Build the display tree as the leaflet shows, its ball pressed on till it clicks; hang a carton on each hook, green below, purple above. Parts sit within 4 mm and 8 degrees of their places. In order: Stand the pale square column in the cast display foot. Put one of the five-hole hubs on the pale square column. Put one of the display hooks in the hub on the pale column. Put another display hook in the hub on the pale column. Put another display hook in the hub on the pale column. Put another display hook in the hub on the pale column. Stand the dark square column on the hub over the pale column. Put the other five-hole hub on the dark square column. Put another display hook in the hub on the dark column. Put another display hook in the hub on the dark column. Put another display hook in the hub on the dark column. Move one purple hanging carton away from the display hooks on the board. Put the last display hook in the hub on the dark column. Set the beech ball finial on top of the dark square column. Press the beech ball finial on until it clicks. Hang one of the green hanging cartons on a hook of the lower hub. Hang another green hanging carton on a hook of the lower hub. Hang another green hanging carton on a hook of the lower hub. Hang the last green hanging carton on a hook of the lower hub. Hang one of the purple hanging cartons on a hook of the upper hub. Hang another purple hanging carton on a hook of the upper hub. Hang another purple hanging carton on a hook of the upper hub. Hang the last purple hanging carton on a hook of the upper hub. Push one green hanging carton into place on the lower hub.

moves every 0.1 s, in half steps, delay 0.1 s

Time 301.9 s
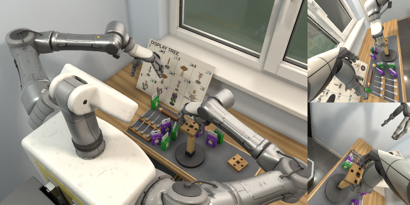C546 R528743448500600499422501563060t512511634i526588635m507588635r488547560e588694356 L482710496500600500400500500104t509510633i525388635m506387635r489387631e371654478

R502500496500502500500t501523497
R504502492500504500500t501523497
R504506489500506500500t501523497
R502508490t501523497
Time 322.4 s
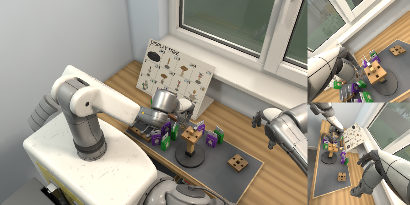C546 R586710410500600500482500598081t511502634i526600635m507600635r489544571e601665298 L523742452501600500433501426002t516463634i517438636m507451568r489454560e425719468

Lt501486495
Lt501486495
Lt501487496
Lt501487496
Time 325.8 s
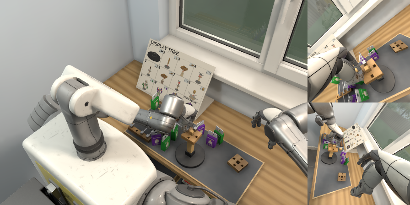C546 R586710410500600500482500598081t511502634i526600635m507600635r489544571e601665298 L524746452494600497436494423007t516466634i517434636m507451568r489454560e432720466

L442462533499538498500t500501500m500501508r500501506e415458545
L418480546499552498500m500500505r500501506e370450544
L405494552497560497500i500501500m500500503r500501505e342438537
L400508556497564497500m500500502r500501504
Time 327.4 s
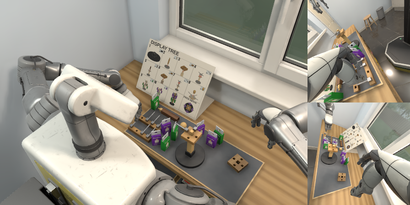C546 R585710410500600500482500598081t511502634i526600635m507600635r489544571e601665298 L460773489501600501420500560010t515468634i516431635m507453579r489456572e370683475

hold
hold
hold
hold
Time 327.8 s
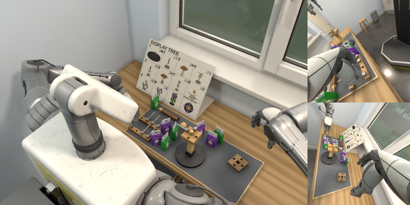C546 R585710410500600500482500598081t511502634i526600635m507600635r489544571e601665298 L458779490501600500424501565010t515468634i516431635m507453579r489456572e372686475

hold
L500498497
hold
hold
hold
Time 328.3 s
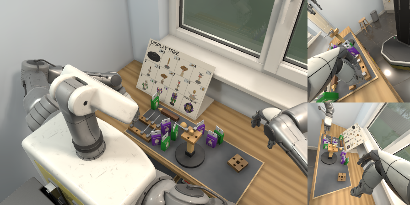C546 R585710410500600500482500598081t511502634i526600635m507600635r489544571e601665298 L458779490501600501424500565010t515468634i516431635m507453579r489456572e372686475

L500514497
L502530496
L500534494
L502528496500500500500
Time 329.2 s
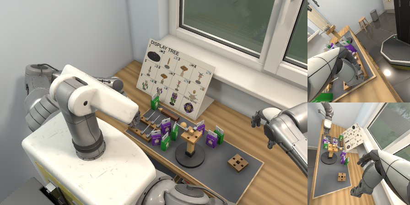C546 R585710410500600500482500598081t511502634i526600635m507600635r489544571e601665298 L458786489501600500424500565010t515468634i516431635m507453579r489456572e374691474

Lt500497500i500503500
Lt501496500i501504500
Lt501496500i501505500
Lt501496500i501505500
Lt501496500i500504500
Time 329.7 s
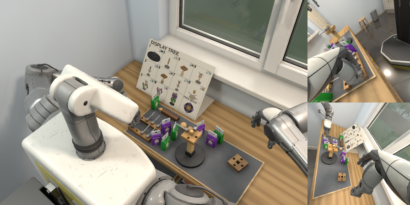C546 R585710410500600500482500598081t511502634i526600635m507600635r489544571e601665298 L458786489501600500424500565004t516464634i517435635m507453580r489456572e374691474

Lt500499500i499500500
Lt500496499i500505499r500500499
Lt501492497i502509497m500500497r500500497
Lt501488496i502513495
Lt501488496m500500496r500500497
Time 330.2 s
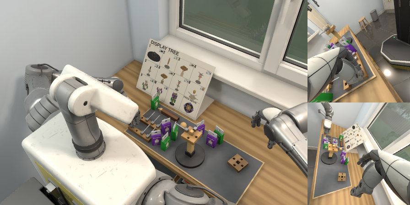C546 R585710410500600500482500598081t511502634i526600635m507600635r489544571e601665298 L458786489501600500424500565001t516463634i517437636m507453578r489456570e374691474

L499488498t501487496i502513496m500500497r500500497
L499470498t501487496i502512496m500500497r500500497
L509454492500506500500t501488496m500500497r500500497
L529442478500518500500t501488496m500500497r500499497
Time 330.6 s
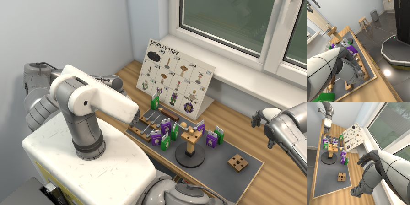C546 R585710410500600500482500598081t511502634i526600635m507600635r489544571e601665298 L458782489501600500424500565001t516462634i517437635m507453574r489456566e373690474

L548432467500528500500t501488496m500500497r500499497
L561426461498536501500t501488496m500500497r500499497
L567424459498540501500t501488496m500500497r500499497
L569424455498542501500t500488496m500499497
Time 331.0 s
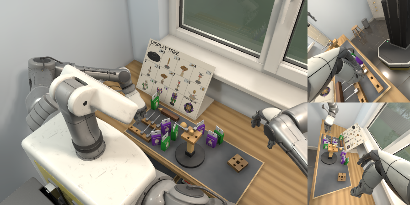C546 R585710410500600500482500598081t511502634i526600635m507600635r489544571e601665298 L469768483501600500440500580001t516462634i517437635m507453570r489455562e378686478

L571426453497542500500t500488497r500499498e580490529
L572428452497544500500t500488497r500499499e593490529
L575432452498546501500t500487496e602494524
L578436450498548501500t500487496e613496519
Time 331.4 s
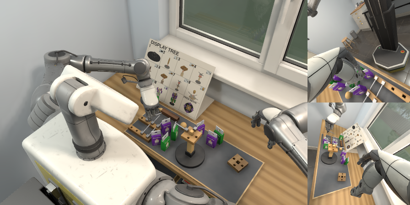C546 R585710410500600500482500598081t511502634i526600635m507600635r489544571e601665298 L485752473501600499469501595002t516463634i517437635m507452568r489454560e394683484

L581444447498550501500t500487496e621496513
L584448445498550501500t500488496e630494505
L586454443498550501500t500488496
L587460445500552500500t500487496
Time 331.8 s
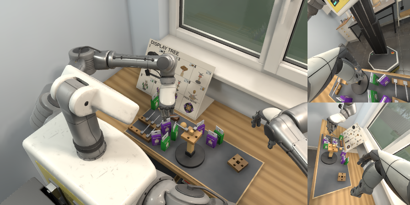C546 R585710410500600500482500598081t511502634i526600635m507600635r489544571e601665298 L503740462499600498506502600002t516462634i517437635m507452568r489453560e419682487

L587470442500554500500t500487496
L589476441499554498500t500487496
L586490443499552498500t500488496e639486451
L578506447500548500500t500488496e629472445
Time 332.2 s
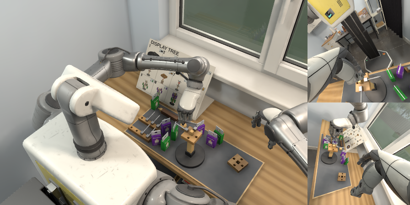C546 R586710410500600500482500598081t511502634i526600635m507600635r489544571e601665298 L523735450499600497545503589002t516462634i517437635m507452568r489453560e449681482

L557526459500536500500t500487496e596482450
L529542478502520499500t500487496
L506540492502508499500t500487496
L496522498t500487496
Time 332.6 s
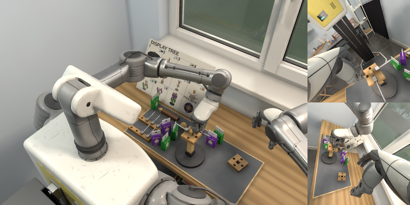C546 R586710410500600500482500598081t511502634i526600635m507600635r489544571e601665298 L534742443497600498564503576002t516462634i517437635m507452568r489453560e469678472

L496504501t500488496
Lt500488496
Lt500487496
Lt500487496
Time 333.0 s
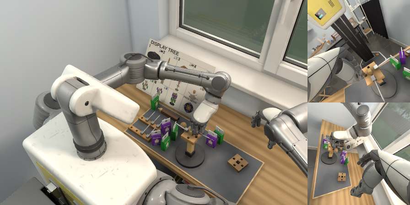C546 R585710410500600500482500598081t511502634i526600635m507600635r489544571e601665298 L534743443498600498565503576002t516462634i517437635m507452568r489453560e470680471

Lt500487496
Lt500487496
Lt500487496
L493498501t500487496
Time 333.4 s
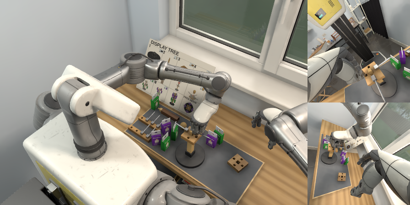C546 R586710410500600500482500598081t511502634i526600635m507600635r489544571e601665298 L534743443498600498565503576002t516462634i517437635m507452568r489453560e470680471

Lt500487496
Lt499487496
Lt499487496
Lt499487496
Lt499487496
L497500500500502497500t499487496
L497504500502504493500t499487496
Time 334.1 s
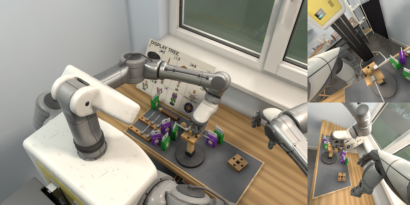C546 R586710410500600500482500598081t511502634i526600635m507600635r489544571e601665298 L533743443498600498564503576002t516462634i517437635m507452568r489453560e469680472

L496506498502504493500t499487496
L496506498500502494500t499487496
L496510498t499487496
L496514498t499487496
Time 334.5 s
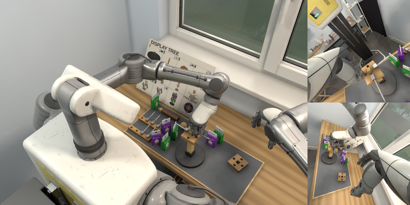C546 R585710410500600500482500598081t511502634i526600635m507600635r489544571e601665298 L534745443502600499566499575002t516462634i517437635m507452568r489453560e468681472

L496518498t499487496
L497522500t499487496
L497514500t499487496
Lt499487496
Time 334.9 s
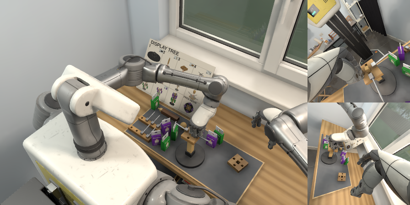C546 R586710410500600500482500598081t511502634i526600635m507600635r489544571e601665298 L534750443502600499566500575002t516462634i517437635m507452568r489453560e468684471

Lt499487496
Lt499487496
Lt499491497i501509497
Lt500497499i501503499
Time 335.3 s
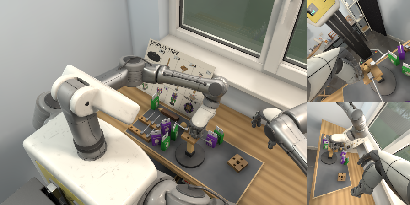C546 R585710410500600500482500598081t511502634i526600635m507600635r489544571e601665298 L534750443502600499566499575002t516462634i517437635m507452568r489453560e468684471

L497496500t500501500i500499500
hold
Lt500501500i500499500
hold
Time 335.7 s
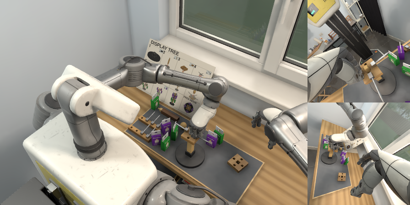C546 R586710410500600500482500598081t511502634i526600635m507600635r489544571e601665298 L534749443502600499566499575004t516464634i517436636m507452568r489453560e468684471

L497494500t500503500i500497500
L497474500t499503500i499497500
L493454501503504500500m500500501r500501501
L472452513506518500500i499498500m500500504r500502505e493456516
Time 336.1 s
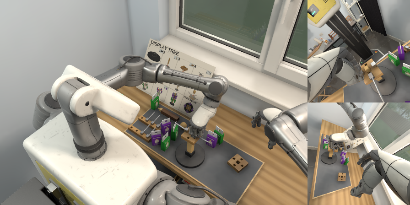C546 R586710410500600500482500598081t511502634i526600635m507600635r489544571e601665298 L534747443502600499566499575008t516466634i517433635m507452568r489453560e468683472

L445462525508536501500m500501504r500501506e485434526
L426478539511550501500m499501508r500501506e478422529
L415494545514556504500m499500505r500501506e477426525
L409508548515560503500m499499505r500501505e470444523
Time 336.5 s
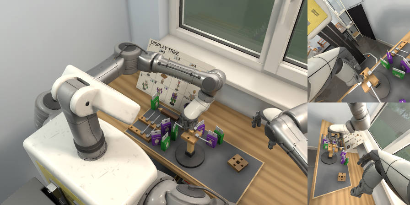C546 R586710410500600500482500598081t511502634i526600635m507600635r489544571e601665298 L524740448503600505582495557009t516467634i516431636m507453573r489455566e464670477

L407520548515562503500m500500502e461464522
L407532548515562503500m500500502e461468519
L409544548517562504500m500500502e460480518
L409554548517560504500m500500502e455504518
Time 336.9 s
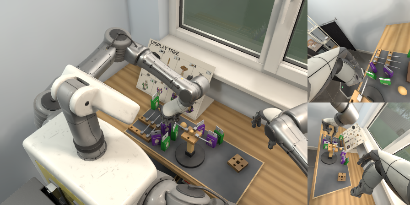C546 R586710410500600500482500598081t511502634i526600635m507600635r489544571e601665298 L505744459507599514599491514009t516468634i516431636m507453578r489456571e455659483

L413562545515558503500m500500502e449524517
L417570541514554501500e448530516
L420574539514552501500e449538511
L424578538514550501500
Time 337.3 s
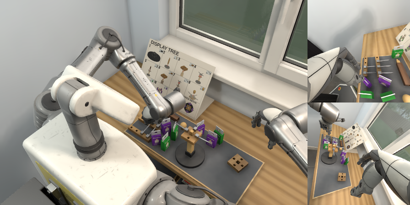C546 R585710410500600500482500598081t511502634i526600635m507600635r489544571e601665298 L485759470513597521594495466009t516468634i516431636m507453580r489456571e441664487

L428580535513546500500
L441576526510538499500
L457568518507526499500
L477542509506514500500
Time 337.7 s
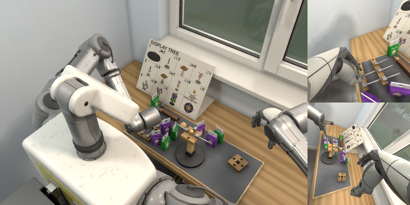C546 R585710410500600500482500598081t511502634i526600635m507600635r489544571e601665298 L474773476519595524581499441009t516468634i516431636m507453580r489456571e433671488

hold
hold
hold
hold
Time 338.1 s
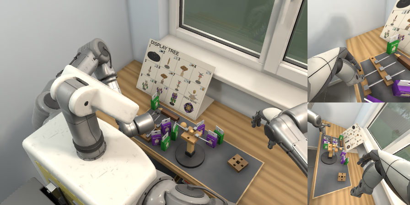C546 R586710410500600500482500598081t511502634i526600635m507600635r489544571e601665298 L471779478520595525577500436009t516468634i516431636m507453580r489456571e432674488

hold
hold
L499500498
L500500497
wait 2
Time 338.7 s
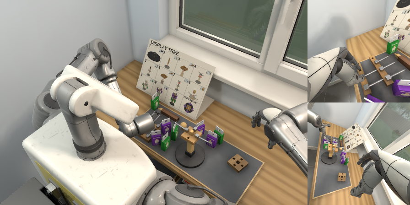C546 R585710410500600500482500598081t511502634i526600635m507600635r489544571e601665298 L471779478520595525577500436009t516468634i516431636m507453580r489456571e432675488

hold
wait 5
L499516498497500500500
L499530498
L497532500
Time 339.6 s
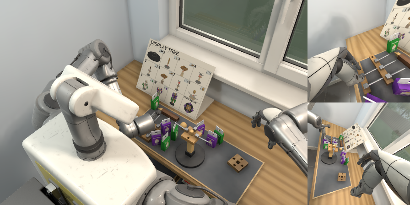C546 R585710410500600500482500598081t511502634i526600635m507600635r489544571e601665298 L471782477520595524577500436009t516468634i516431636m507453580r489456571e432677487

L497526497
L497516497
hold
hold
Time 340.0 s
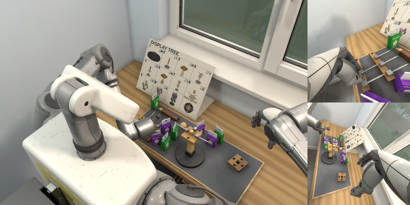C546 R585710410500600500482500598081t511502634i526600635m507600635r489544571e601665298 L471786477520595524577500436009t516468634i516431636m507453580r489456571e433680486

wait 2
Lt500498500i500502500
Lt501495500i501506500
hold
Lt501496500i501506500
Lt500501500i500506500
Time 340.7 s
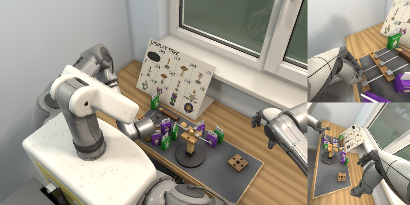C546 R585710410500600500482500598081t511502634i526600635m507600635r489544571e601665298 L471786477520595524577499436004t516464634i517435636m507453580r489456571e433680486

Lt500497499i500504499
Lt501491497i501508497m500500498r500500498
Lt502485495i502511495m500500496r500500497
L499496498t501486496r500500497
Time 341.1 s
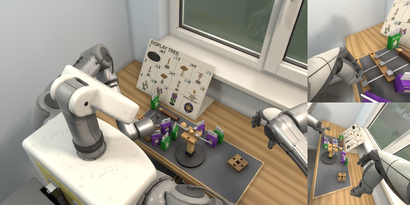C546 R585710410500600500482500598081t511502634i526600635m507600635r489544571e601665298 L471786477520595524577499436003t516464634i517438636m507453580r489456570e433679486

L497480500t501486496i502512496m500500497r500500497
L497464500500496500500t501487497m500500497r500500497
L497460500500480500500t501487496m500500497r500500497
L497464503500460500500t501488496i502513495m500500497r500499497
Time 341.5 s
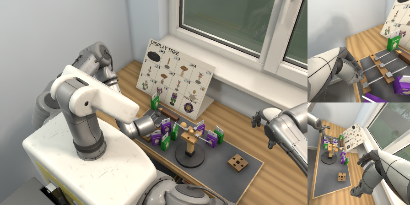C546 R585710410500600500482500598081t511502634i526600635m507600635r489544571e601665298 L471782477520595524578499437001t516462634i517437636m507453575r489456566e432677487

L500468506500446500500t501488496m500500497r500499497
L501472507500440500500t501488496m500500497r500499497
L501472507500438500500t501487496m500500497r500499497
L501472507500438500500t501487496m500500497
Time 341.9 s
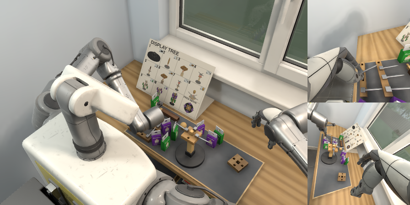C546 R585710410500600500482500598081t511502634i526600635m507600635r489544571e601665298 L471775479511595530595499468001t516463634i517438635m507452572r489455562e433674488

L501470504500436500500t501487496m500499497r500499499
L506470500498436501500t501487496
L512472498498436501500t501487496
L517472496500436500500t501487496
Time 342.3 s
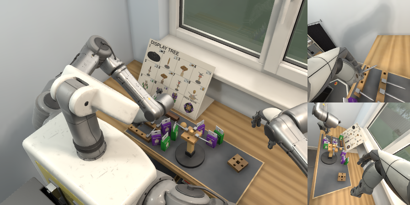C546 R585710410500600500482500598081t511502634i526600635m507600635r489544571e601665298 L471769480496595531599499515002t516463634i517438635m507451568r489454560e434671488

L522472492500438500500t501487496
L525472486499438498500t501487496
L528472484499436498500t501487496
L531470481500436500500t501487496
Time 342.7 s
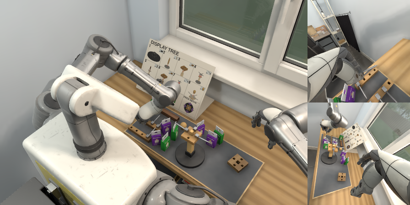C546 R586710410500600500482500598081t511502634i526600635m507600635r489544571e601665298 L476763478482595525578498563002t516463634i517438635m507451568r489454560e435670488

L536472477500438500500t500487496
L540472476499438498500t500487496e507494499
L545472473499438498500t500487496e507492499
L548470470499436498500t500487496e503490500
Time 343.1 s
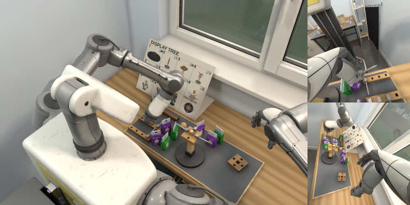C546 R585710410500600500482500598081t511502634i526600635m507600635r489544571e601665298 L483757473473595516547498588002t516463634i517438635m507451568r489454560e436669488

L551470465499436498500t500487496
L556472461499436498500t500487496
L562472455499436498500t500487496
L568472450499436498500t500487496e503492500
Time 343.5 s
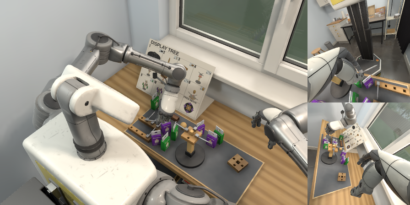C546 R585710410500600500482500598081t511502634i526600635m507600635r489544571e601665298 L495751465469595502501498600002t516463634i517438635m507451568r489454560e436667488

L571472445500436497500t500487496e506486500
L573470444500438497500t500487496e503488500
L573470444499436496500t500487496e503484500
L571474445499438496500t500487496e510476499
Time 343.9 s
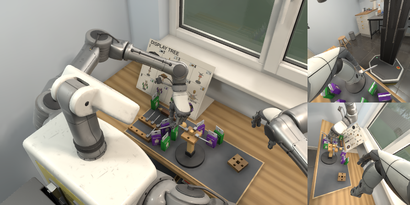C546 R586710410500600500482500598081t511502634i526600635m507600635r489544571e601665298 L511745454471595488456498590002t516463634i517438635m507451568r489454560e437664488

L558490454499448496500t500487496
L543508464500460497500t500487496
L520510480500478497500t500487496
L505504493t500487496
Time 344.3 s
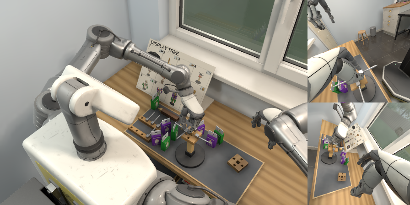C546 R585710410500600500482500598081t511502634i526600635m507600635r489544571e601665298 L524743444478595479426498567002t516463634i517438635m507451568r489454560e440660488

Lt500487496
L496498498499500498500t500487496
L496498498t500487496
Lt500487496
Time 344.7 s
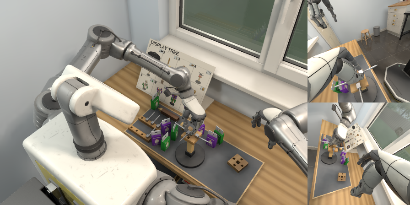C546 R585710410500600500482500598081t511502634i526600635m507600635r489544571e601665298 L525744443480595477424499565002t516463634i517438635m507451568r489454560e439660488

Lt500487496
L497502500497498500500t500487496
L496508498496498501500t500487496
L496512498496498501500t500487496
L496514498t500487496
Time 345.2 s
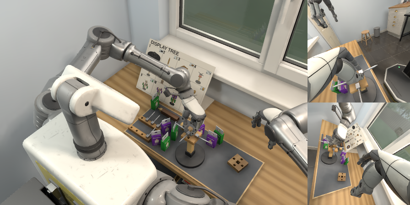C546 R586710410500600500482500598081t511502634i526600635m507600635r489544571e601665298 L525745443479595475423500564002t516463634i517438635m507451568r489454560e439662488

L497520500t500487496
L499526498t500487496
L499518498t500487496
Lt500487496
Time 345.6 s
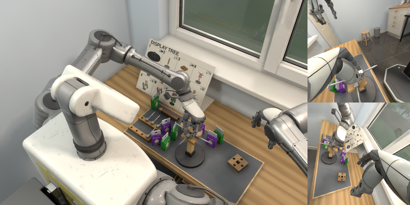C546 R585710410500600500482500598081t511502634i526600635m507600635r489544571e601665298 L525750442479594474423500563002t516463634i517438635m507451568r489454560e440666487

Lt500487496
L496498498t500487496
Lt500487496
Lt500487496
